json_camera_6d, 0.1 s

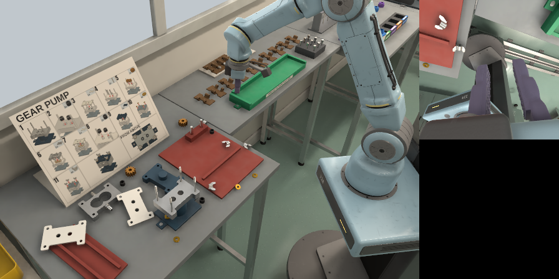R 93 -169 1220, 0 73 68, 16 -67 73, 25. Base. Camera 884, 0 -73 -68
{"arm": {"position": [0.093, -0.169, 1.220], "rotation": [-0.988, -0.104, 0.116, 0.156, -0.670, 0.725], "gripper": 0.025}, "base": [0.000, 0.000, 0.000]}

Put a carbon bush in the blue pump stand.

{"arm": {"position": [0.055, -0.134, 1.228], "rotation": [-0.959, -0.197, 0.204, 0.284, -0.649, 0.706], "gripper": 0.025}, "base": [0.000, 0.000, 0.000]}
